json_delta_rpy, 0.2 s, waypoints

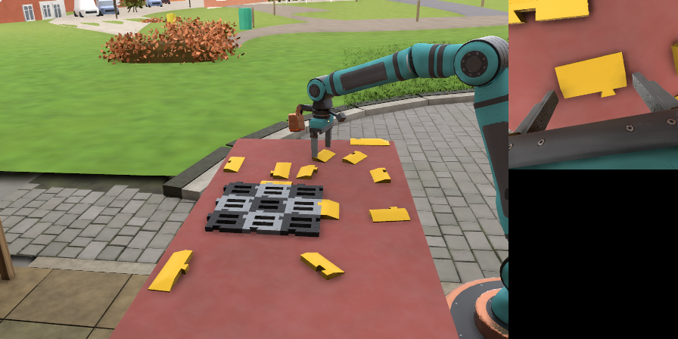R 710 -366 834, 0 0 -100, 26 97 0, 110. Base. Camera 468 1278 1407, 27 -89 -37, -96 -28 -4

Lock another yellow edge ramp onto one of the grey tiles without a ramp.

{"arm": {"position": {"x": 0.8, "y": -0.8, "z": -6.5}, "rotation": {"roll": -0.1, "pitch": 0.0, "yaw": 0.0}}, "base": {"forward": 0.1, "left": 0.0, "turn_left": 0.0}}
